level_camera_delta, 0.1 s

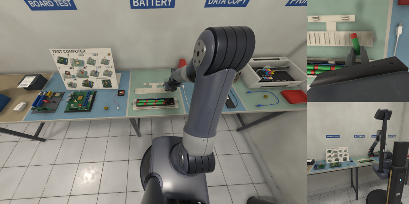R 117 620 500, -8 94 34, 94 -4 33, 17. Base. Head 5 58. Camera 1480, 0 85 53, 100 0 0

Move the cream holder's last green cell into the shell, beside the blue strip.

R503495491498481497495 B500500500
